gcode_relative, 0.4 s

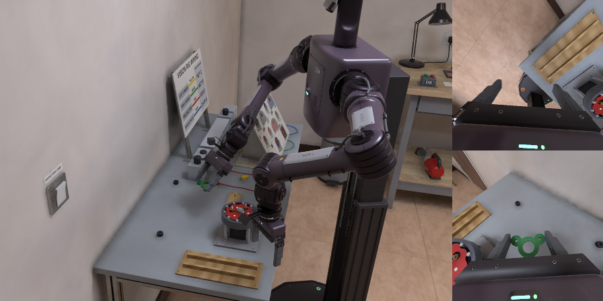R 476 -109 139, 62 29 -73, 43 -90 0, 72. L 328 321 171, -1 -1 -100, 36 -93 0, 109. Base. Camera 608 1370 1069, -13 -87 -47, -99 13 3

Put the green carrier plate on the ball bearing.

T1 G91 G1 X-50.1 Y73.8 Z24.4 A0.0 B0.0 C6.6 S61.6
